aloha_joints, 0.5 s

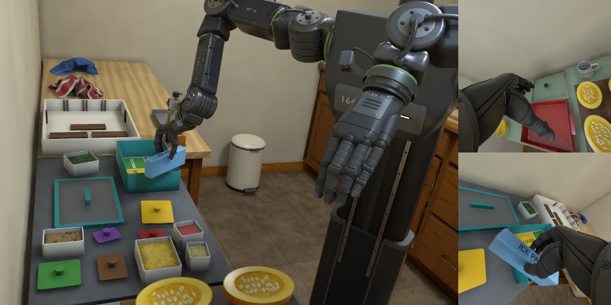R joints 60 105 -115 127 23 -69 141, 205 -525 992, 0 0 -100, 5 -100 0, 23, tips 12 20 104, 19 55 105, 5 55 105, -9 36 47, -18 35 43. L joints 120 37 -112 113 74 -69 80, 528 99 1275, 0 0 -100, -100 0 0, 81, tips 13 10 103, 18 -89 104, 3 -90 105, -11 -90 102, -24 -88 86. Torso joints 915. Base. Camera 1021 268 1511, -75 -53 -40, -61 78 12
[2.098, 0.645, -1.947, 1.968, 1.295, -1.202, 1.393, 1.00, 0.013, 0.010, 0.103, 0.018, -0.089, 0.104, 0.003, -0.090, 0.105, -0.011, -0.090, 0.102, -0.024, -0.088, 0.086, 1.040, 1.834, -2.008, 2.211, 0.406, -1.200, 2.461, 0.28, 0.012, 0.020, 0.104, 0.019, 0.055, 0.105, 0.005, 0.055, 0.105, -0.009, 0.036, 0.047, -0.018, 0.035, 0.043, 0.915, 0.000, 0.000, 0.000]

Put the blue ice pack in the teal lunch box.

[2.098, 0.646, -1.947, 1.968, 1.295, -1.202, 1.393, 1.00, 0.013, 0.010, 0.103, 0.018, -0.089, 0.104, 0.003, -0.090, 0.105, -0.011, -0.090, 0.102, -0.024, -0.088, 0.086, 1.094, 1.800, -1.954, 2.034, 0.729, -1.280, 2.562, 0.10, 0.014, 0.040, 0.098, 0.018, 0.045, 0.102, 0.005, 0.045, 0.101, -0.009, 0.036, 0.046, -0.018, 0.035, 0.043, 0.915, 0.000, 0.000, 0.000]
